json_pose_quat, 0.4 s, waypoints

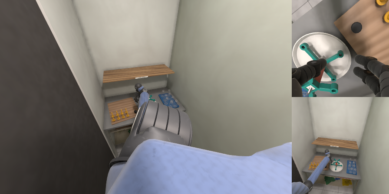R 346 -991 951, -1 -22 -97, 100 -7 1, 62, tips 0 -43 176, 15 42 178, -15 42 178. Base. Head -77 38. Camera 72 -94 1760, 18 -76 -62, -97 -23 0
{"arm": {"position": [0.346, -0.991, 0.951], "rotation": [0.081, 0.726, 0.678, -0.079], "gripper": 0.062, "thumb": [0.000, -0.043, 0.176], "index": [0.015, 0.042, 0.178], "middle": [-0.015, 0.042, 0.178]}, "base": [0.000, 0.000, 0.000], "head": [-1.343, 0.663]}

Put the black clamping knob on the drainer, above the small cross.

{"arm": {"position": [0.397, -0.942, 0.898], "rotation": [0.019, 0.547, 0.836, -0.026], "index": [0.015, 0.041, 0.178]}, "head": [-1.342, 0.663]}
